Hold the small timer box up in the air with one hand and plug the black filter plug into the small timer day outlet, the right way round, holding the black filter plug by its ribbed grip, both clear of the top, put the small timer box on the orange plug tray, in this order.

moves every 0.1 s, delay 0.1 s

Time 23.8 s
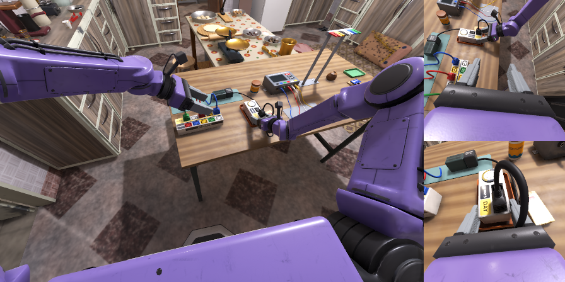C554 R561645392475550583596500529074e589543309 L497587349577560520525500403060e421518270

R500500499500500500504
R502497495498500499500
R504492488496500499506
R507483477493500498500
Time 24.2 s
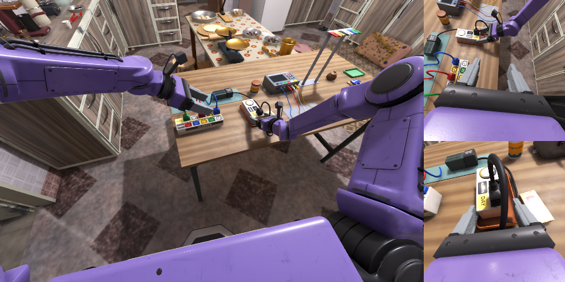C554 R561644390475552582596500529084e589542308 L497587349577560520525500403060e421518270

R509474469492500498504
R511465462491500497500
R511458459491500497503e493447458
R511454459491500497500e483445454
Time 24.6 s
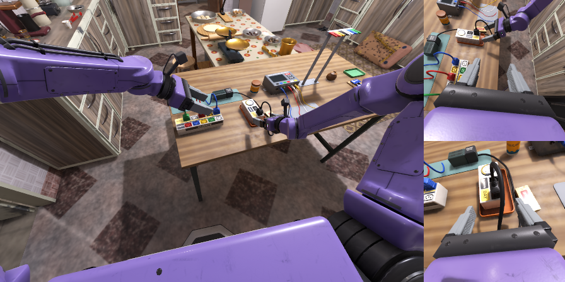C554 R564635380477559577596500529091e589528299 L497587349577560520525500403060e421518270

R512453460492500497500e477448452
R511459466493500498500e478457456
R509468473495501498500e483469463
R506480483e489482475
